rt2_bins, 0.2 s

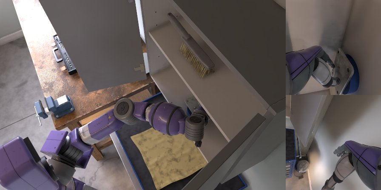R 362 -193 210, 0 0 -100, 100 0 0, 96, tips 15 -12 123, 21 106 124, 4 106 125, -13 107 122. L 546 512 45, -43 57 -70, -77 -64 -5, 20, tips 15 -21 124, 15 -68 126, 6 -44 73, -10 -40 66. Camera 562 -25 1009, -24 46 -85, 94 31 -10

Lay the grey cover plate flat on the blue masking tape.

0 128 128 128 128 128 128 0 128 128 128 128 128 128 128 128 128 128 128 128 126 121 136 128 128 126 208 128 125 128 128 128 128 128 128 128 128 128 128
